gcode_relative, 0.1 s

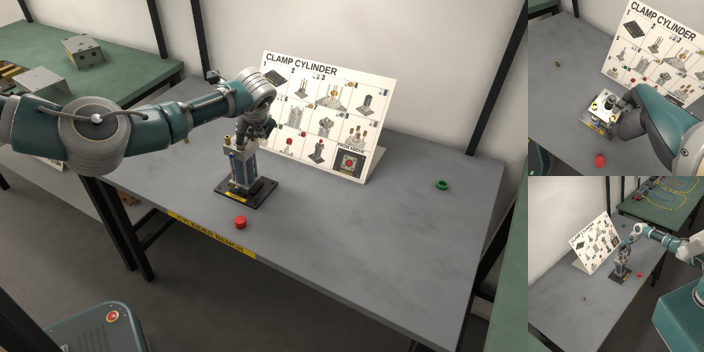R 659 -93 191, -35 13 -93, 77 61 -21, 8, tips 15 30 124, 16 63 125, 7 44 71, -10 41 60, -22 40 55. Base. Camera 382 -809 771, 31 67 -67, 88 -46 -6

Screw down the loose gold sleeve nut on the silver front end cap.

G91 G1 X0.0 Y0.0 Z0.0 A0.0 B0.0 C0.0 S7.9
